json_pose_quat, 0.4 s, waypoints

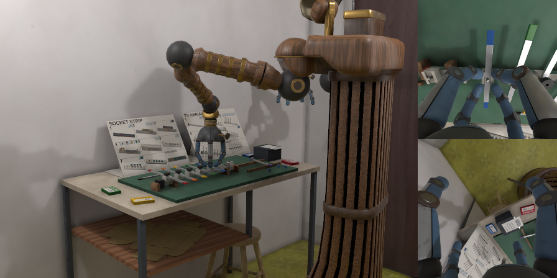R 450 -678 318, 0 0 -100, 0 100 0, 195, tips 0 -110 179, 109 0 179, 0 109 179, -109 0 179. L 532 135 85, 1 0 -100, -54 84 0, 30, tips 0 25 179, 25 0 179, 0 -25 179, -25 0 179. Base. Camera -612 1918 573, 53 -83 -17, -84 -54 0
{"right": {"position": [0.450, -0.678, 0.318], "rotation": [0.001, 0.000, -1.000, -0.001], "gripper": 0.195, "thumb": [0.000, -0.110, 0.179], "index": [0.109, 0.000, 0.179], "middle": [0.000, 0.109, 0.179], "ring": [-0.109, 0.000, 0.179]}, "left": {"position": [0.532, 0.135, 0.085], "rotation": [0.003, -0.281, 0.960, -0.001], "gripper": 0.030, "thumb": [0.000, 0.025, 0.179], "index": [0.025, 0.000, 0.179], "middle": [0.000, -0.025, 0.179], "ring": [-0.025, 0.000, 0.179]}, "base": [0.000, 0.000, 0.000]}

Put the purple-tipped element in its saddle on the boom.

{"right": {"rotation": [0.000, 0.000, -1.000, -0.001]}, "left": {"position": [0.531, 0.134, 0.101], "index": [0.024, 0.000, 0.179], "ring": [-0.024, 0.000, 0.179]}}
